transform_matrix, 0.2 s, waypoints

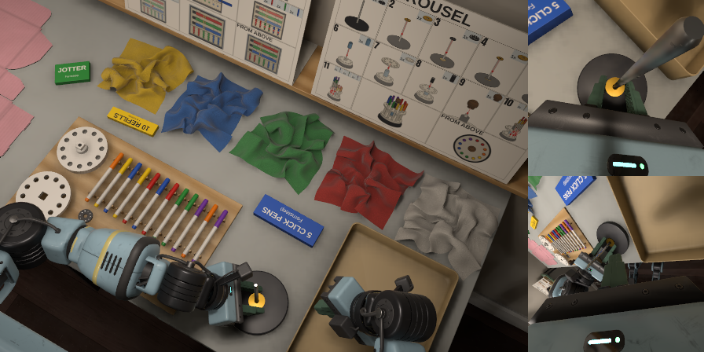R 625 -159 169, -10 51 -86, -11 -86 -50, 0. L 583 -39 36, 42 -45 -79, -72 -69 0, 33. Base. Camera 406 -198 1163, 33 26 -91, 62 -79 0
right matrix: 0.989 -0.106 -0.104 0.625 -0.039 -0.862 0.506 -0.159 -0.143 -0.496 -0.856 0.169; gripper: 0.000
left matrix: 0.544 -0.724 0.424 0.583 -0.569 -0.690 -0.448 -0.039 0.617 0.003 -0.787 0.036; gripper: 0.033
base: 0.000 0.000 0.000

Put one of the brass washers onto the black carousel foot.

right matrix: 0.989 -0.106 -0.104 0.626 -0.039 -0.862 0.506 -0.159 -0.144 -0.496 -0.856 0.169
left matrix: 0.545 -0.725 0.421 0.583 -0.568 -0.689 -0.450 -0.040 0.617 0.006 -0.787 0.034; gripper: 0.023
